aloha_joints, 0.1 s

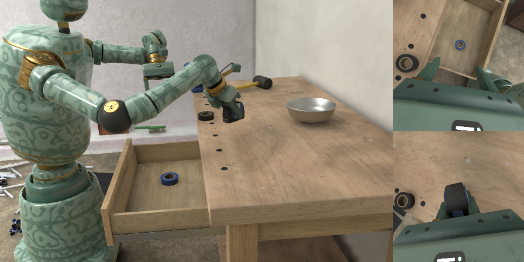R joints 81 36 -45 80 -142 92 -32, 718 -228 230, 47 33 -82, 57 -82 0, 32. L joints 95 13 -70 106 -130 95 -21, 476 -93 270, 8 -51 -86, -99 -15 0, 84. Torso joints 172. Camera 561 -1279 590, 2 93 -36, 100 -5 -6
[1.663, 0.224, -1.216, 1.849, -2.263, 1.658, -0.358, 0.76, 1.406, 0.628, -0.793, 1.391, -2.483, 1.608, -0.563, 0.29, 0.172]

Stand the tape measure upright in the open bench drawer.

[1.663, 0.225, -1.216, 1.850, -2.263, 1.658, -0.358, 0.76, 1.357, 0.718, -0.770, 1.522, -2.468, 1.627, -0.521, 0.00, 0.172]
